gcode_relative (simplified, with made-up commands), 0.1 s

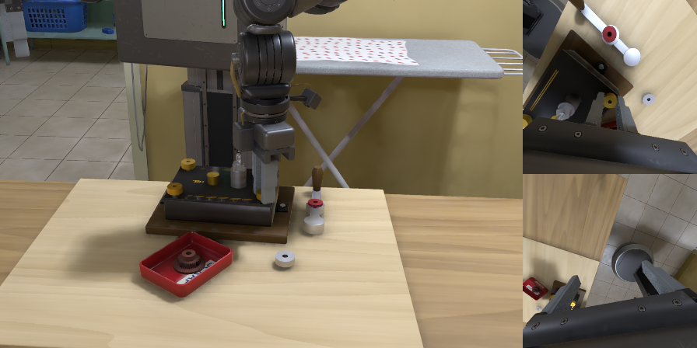R 457 -192 1138, 1 1 -100, -73 -68 -1, 110. L 551 270 961, 0 0 -100, 81 59 0, 21. Base. Camera 1326 458 1390, -87 -22 -45, -25 97 1

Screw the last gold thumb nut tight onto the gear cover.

T2 G91 G1 X0.0 Y0.0 Z0.0 A0.0 B0.0 C-12.3 S0.0
